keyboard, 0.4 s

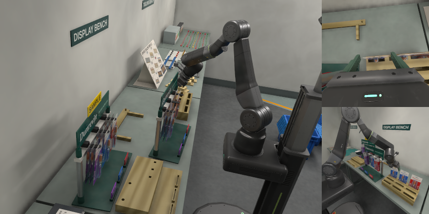R 134 708 1580, -56 82 12, 20 0 98, 91. Base. Camera 880, 5 47 88, 99 -10 0

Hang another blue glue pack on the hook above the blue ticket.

> x8
